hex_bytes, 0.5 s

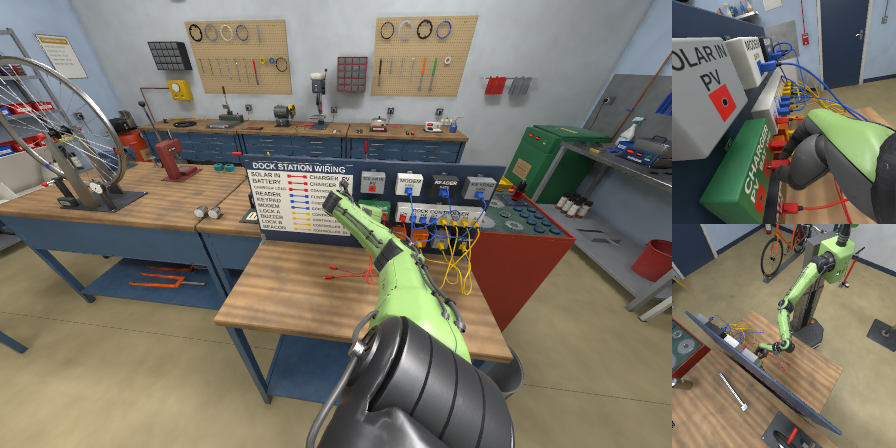R 145 484 720, 23 71 67, 94 1 -33, 1, tips 14 36 123, 16 58 125, 7 45 62, -11 43 55. Base. Head -60 36. Camera 702, 0 58 81, 100 0 0

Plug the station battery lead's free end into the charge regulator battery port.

8118028488117E3846FFF800800800800800800800800800800800800800800800800800
